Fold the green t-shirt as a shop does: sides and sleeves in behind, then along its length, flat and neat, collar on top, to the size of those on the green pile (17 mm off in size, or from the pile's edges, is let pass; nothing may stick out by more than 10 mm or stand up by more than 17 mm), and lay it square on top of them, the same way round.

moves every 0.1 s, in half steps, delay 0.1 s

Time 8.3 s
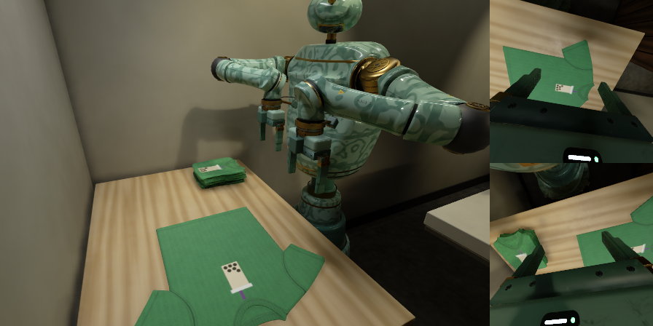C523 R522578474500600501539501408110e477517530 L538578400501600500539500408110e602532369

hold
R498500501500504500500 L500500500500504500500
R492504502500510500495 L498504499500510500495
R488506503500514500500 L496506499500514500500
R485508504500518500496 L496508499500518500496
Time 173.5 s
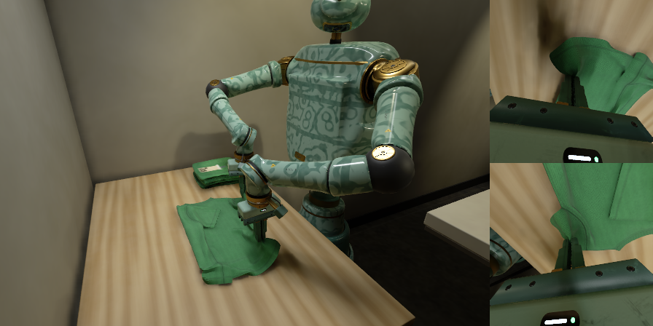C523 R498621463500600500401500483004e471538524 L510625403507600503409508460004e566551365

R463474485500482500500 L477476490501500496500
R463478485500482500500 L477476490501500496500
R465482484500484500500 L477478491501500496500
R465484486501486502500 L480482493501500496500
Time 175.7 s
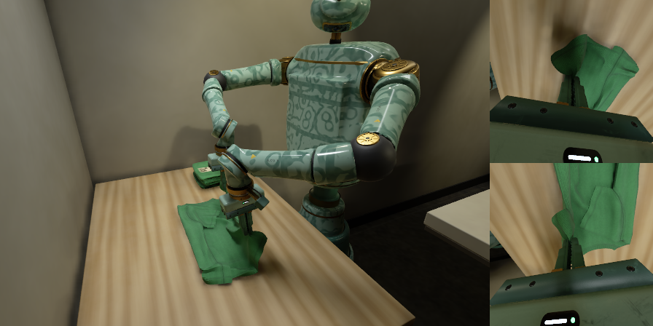C523 R483613457501600500409501459004e470530522 L502617399514599506409515460004e559546367

R499504498503492495500 L523514510502500493500
R498504499505492495500 L525514510504500493500
R498506499505490495500 L523516510504500493500
R496508499505490495500 L525518510502500493500
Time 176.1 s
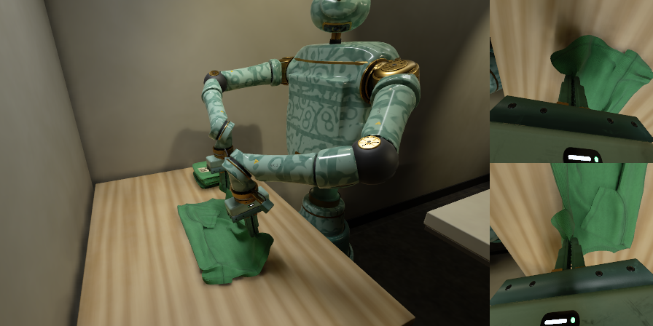C523 R483614456504600504412506453004e471530520 L507621401518598508410520461004e560548367

R494512500504490493500 L523518510502500491500
R491514498504488493500 L523518510504500491500
R489514497504488493500 L521518509504500491500
R486516495505488495500 L519516508504500491500
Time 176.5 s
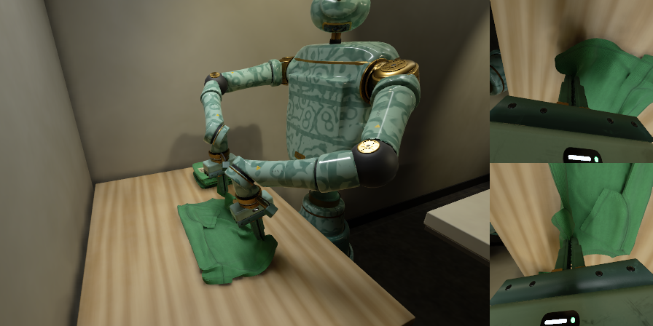C523 R481617456509599508416512446004e472532518 L512625403524596510412526461004e561550368

R486518495507486494500 L514516507504500491500
R486518495507486494500 L509516504503500489500
R484518494506486492500 L507516502503500489500
R482520494504488493500 L502512501504500491500
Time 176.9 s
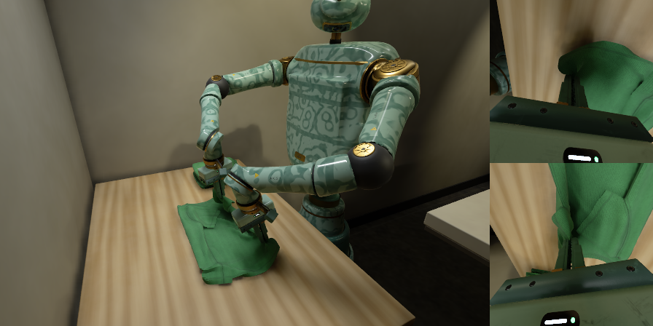C523 R479621455512598513422518440004e473534514 L514628404531594512414533462004e560552369

R481522492504488493500 L498512501504500491500
R481520492505488495500 L493510498504500491500
R481520492505486495500 L491510496504500491500
R481518492505488495500 L488506495502500491500
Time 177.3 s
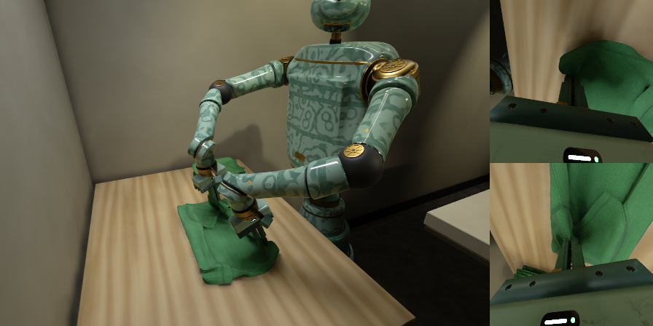C523 R475625453516597517429524434004e476537508 L513631404537592515416540463004e557553372

R482518494507488494500 L486506493502502491500
R484518494505488495500 L481504492502502493500
R484516494505490495500 L479502491502500493500
R486514493505492495500 L479500491502500493500
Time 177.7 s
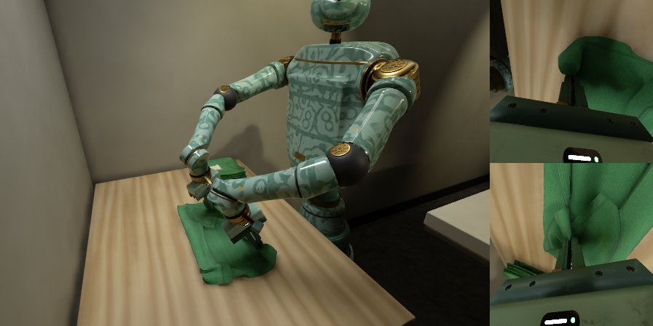C523 R471629452519595523436530429004e481541500 L510632402542589517419546464004e552554377

R486510495503492497500 L480500493502500493500
R488510495503492497500 L482502494501500496500
R491506496501494498500 L484500494501500496500
R497504497502496499500
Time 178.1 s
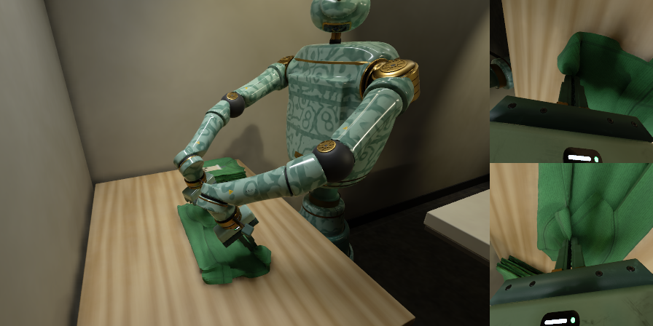C523 R468632450522594526441534427004e488546493 L506632401546587519421550465004e546555382

L498498499
R500500500
hold
hold
L498500501500508500500
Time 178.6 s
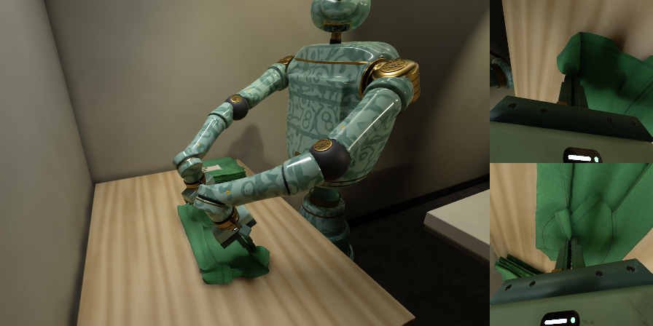C523 R468632450521594527442534426004e492548490 L505632400547586519421550465004e545555384

L498498499501516498500
R500500500498500501500 L496498499501520498500
L495498497501524496500
L493500498501526496500
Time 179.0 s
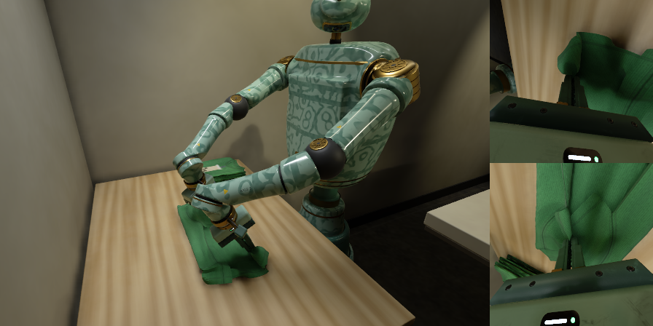C523 R468632450521594527442534426004e491548490 L504632400549586515419552473004e543555387

R498500501 L495498497501528496500
L495498497501528498500
R500500500498500501500 L495498497501526498500
L496500499501522498500
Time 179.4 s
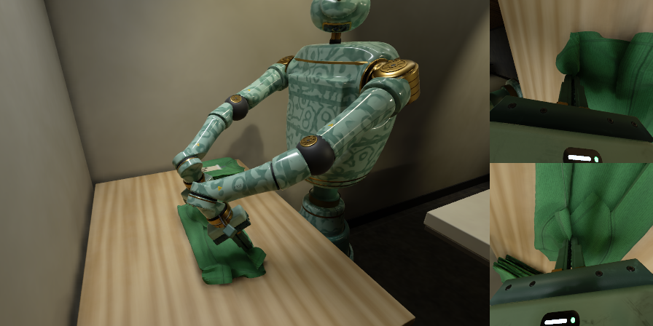C523 R467632450521594526442534426004e492548490 L503632399554584506417554489004e539555393

L496500499499518498500
R500500500 L498498499499512498500
hold
hold
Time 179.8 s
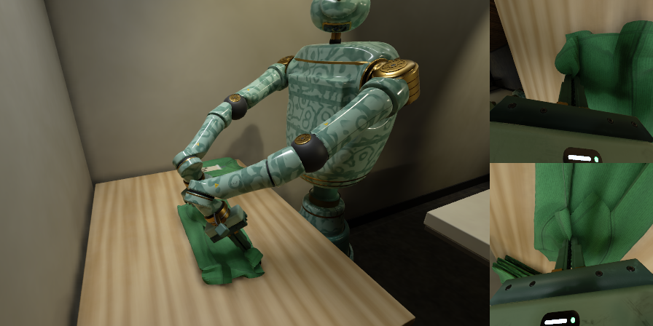C523 R467632450521594525442533426004e491548491 L502632399556583500417556500004e537555396

L501500502
hold
R500498500501500502513 L501500502500500500512
R499500498499502502500 L500500500
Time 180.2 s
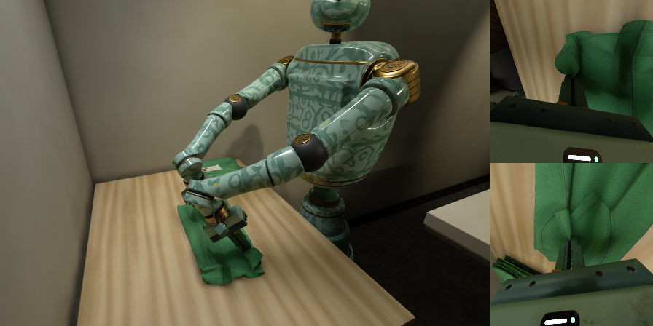C523 R467632450521594525442533426004e491548490 L502632399556583500417556501004e537555397

R497500497499502502505 L498500499501500502511
R497500495499500502500 L496500499
R498498494499500502505 L496500499501500502505
R497500497497500503500 L496500499
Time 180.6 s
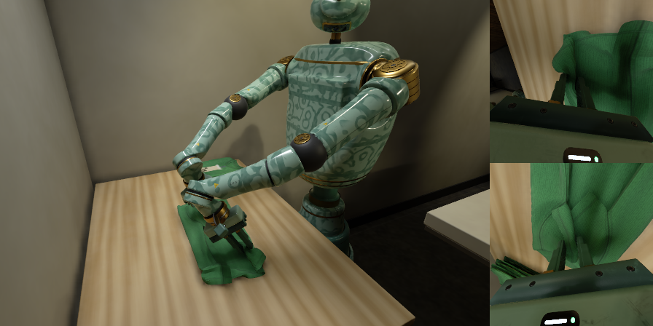C523 R467632449519595525441531426022e491548490 L501632399555583500417555501020e536555397

R495500495497500503500 L495500497499500502500
R491498490495500505500 L493498496500500506500
R490496484493500506500 L489498490500500508500
R485496483491500506500 L486498487501500510500
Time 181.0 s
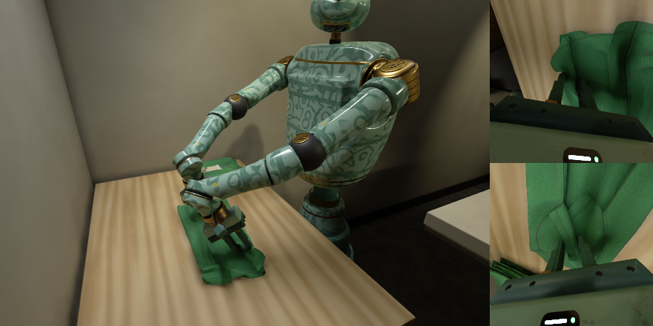C523 R466632448517596522440528425027e491547490 L500632398553584500416553501025e536555397

R485498483489500507500 L485498489501500510500
R485498481490500509500 L485496489499500513500
R482496480490500509500 L484496488499500513500
R484496479488500509500 L484498488501500512500
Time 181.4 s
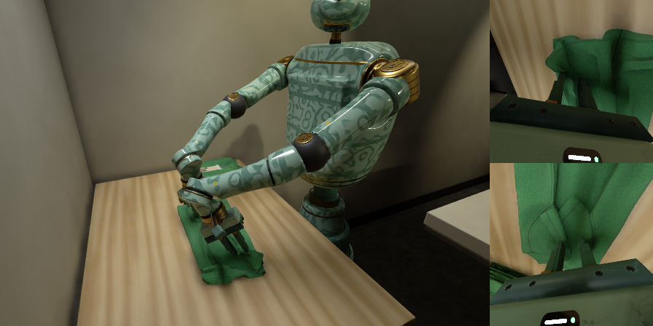C523 R462632444512598516439520424027e490547491 L497632396547588500412547501025e537554394

R482496480488500509500 L484498488501500510500
R483496482490500509500 L482498488499500511500
R485496481490500509500 L483498490499500511500
R485496483489500507500 L487498489501500510500
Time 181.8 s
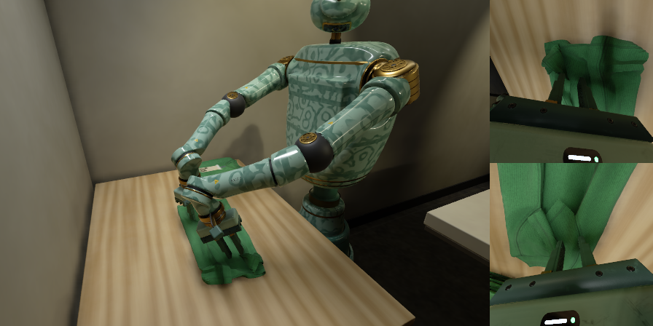C523 R459631440506599508438510422027e489546492 L493631393540592499408540501025e538554392

R486496487491500506500 L487496491501500510500
R492492492495504503500 L490490492501502510500
R497484495499508502504 L493484496503506510504
R499478496501512502500 L492478494503508510500
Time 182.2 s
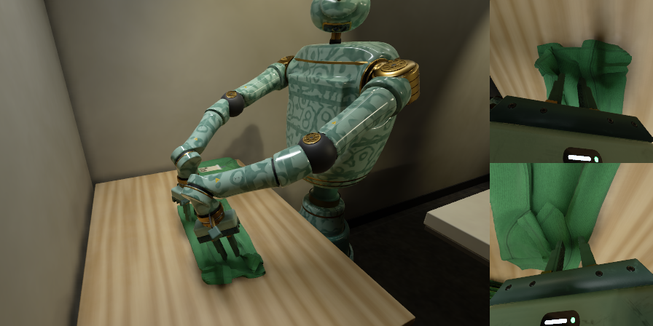C523 R456631437502600503437503423027e488545493 L490631391533594499406533501025e540553389

R501472498498514501504 L490474494501510510505
R502464501498516501500 L491466496501512512500e514478467
R505460505498516501503 L491458498504512514503e517474462
R508452506498518501500 L493452498504512514500
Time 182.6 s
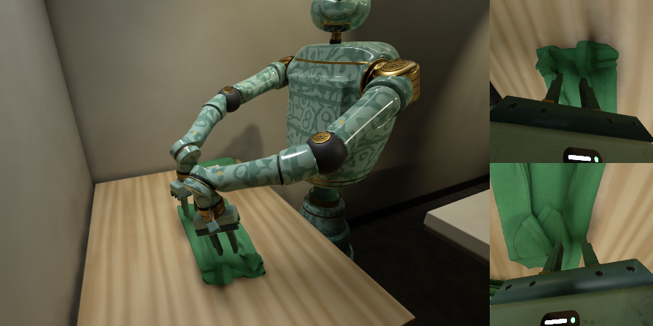C523 R456624436501600502428502430036e483539497 L488624390525597498404525510035e544548381

R512448507498518501503 L493448498504512514503
R515442511500518500500 L494442500502514514500
R518438514500518500500 L496438499502514516500
R521436515500518500500 L498436501504512514500
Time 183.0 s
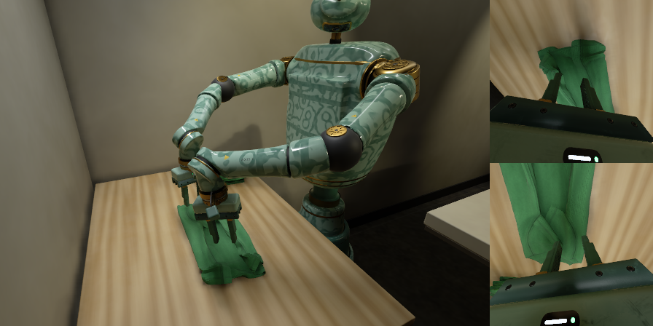C523 R458615438500600501421501439039e478532502 L487615390516599498403516518038e547545376

R521436515500518500504 L499436502504512514505
R521438517500516500500 L501438504503512512500
R521442517500514500500 L501442502503510510500
R521448515500512500500 L503448503502508508500
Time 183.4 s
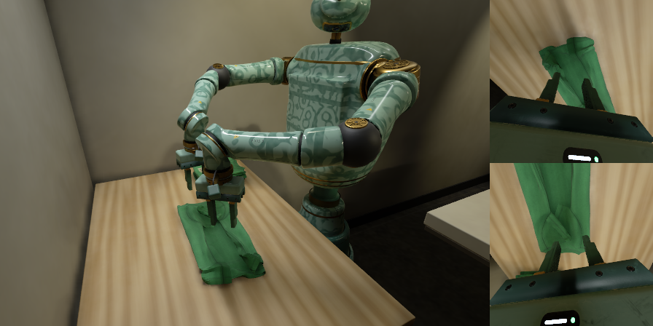C523 R462602441499600501414500449043e474522508 L486602390505600499404505527043e552539369

R518458512499510498500 L503458503502506508500
R510476508499506498500 L501476502501504504500
hold
hold
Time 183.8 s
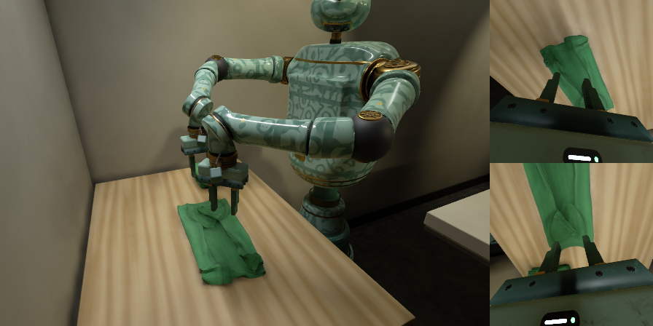C523 R465593444499600500410499455043e472516513 L486593390500600500405500531043e555536366

hold
R505504505500506500500 L511504501502504499500
R508510508500512500500 L519510501502510499497
R511516510500518500500 L527516499503514497500
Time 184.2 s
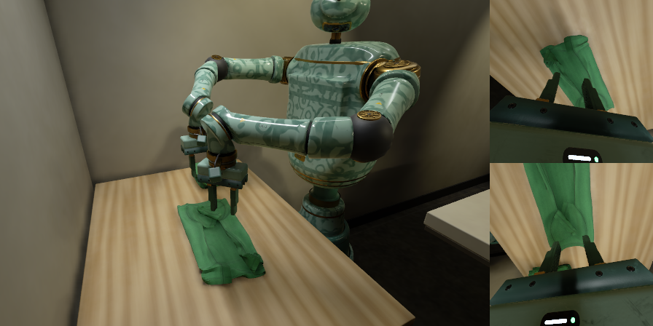C523 R465593444500600500410500457043e472516513 L487594390500600500405500533043e555536366

R511520512500522500500 L531518498505516495497
R512524513500524500500 L532522498505518495500
R512526513500526500500 L535526499505520495496
R514530513500530500500 L537530501507522494500
